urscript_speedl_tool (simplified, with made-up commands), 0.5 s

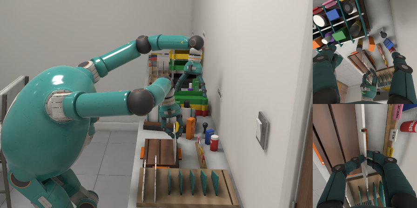R 93 676 1538, 22 98 -1, 98 -22 -2, 0, tips 0 -8 144, 12 7 146, -12 7 146. L 176 555 1783, -8 98 -15, 86 -1 -51, 126, tips 0 75 145, 12 -74 147, -12 -74 147. Base. Camera 754, 1 33 94, 100 -2 0

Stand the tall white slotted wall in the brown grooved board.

right: speedl(in_tool([-0.001, -0.004, 0.017, 0.00, 0.00, 0.00]), a=5)
right: rq_move(255)
right: set_thumb([0.000, -0.002, 0.001])
right: set_index([0.000, 0.000, 0.000])
right: set_middle([0.000, -0.004, -0.002])
left: speedl(in_tool([0.000, 0.000, 0.000, 0.00, 0.00, 0.00]), a=5)
left: rq_move(0)
left: set_thumb([0.000, 0.000, 0.000])
left: set_index([0.000, 0.000, 0.000])
left: set_middle([0.000, 0.000, 0.000])
set_base([0.000, 0.000, 0.000])
